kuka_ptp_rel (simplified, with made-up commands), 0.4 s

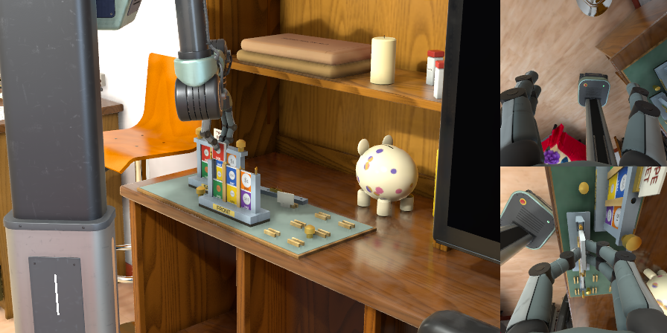R joints -9 5 112 1 -100 45, 382 -271 183, 6 -6 -100, 72 -68 8, 0, tips 0 -10 144, 12 8 146, -12 8 146. L joints 37 -9 69 -8 -106 93, 599 164 284, 0 0 -100, 0 -100 0, 126, tips 0 75 145, 12 -74 147, -12 -74 147. Torso joints 945. Base. Camera -1648 -490 741, 95 7 -29, 7 -100 0

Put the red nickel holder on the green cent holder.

R: PTP_REL {A1 -0.42, A2 0.28, A3 -0.87, A4 0.55, A5 1.66, A6 0.17}
R: GRIP(0.0)
L: PTP_REL {A1 0.06, A2 0.03, A3 -0.12, A4 0.04, A5 0.05, A6 0.01}
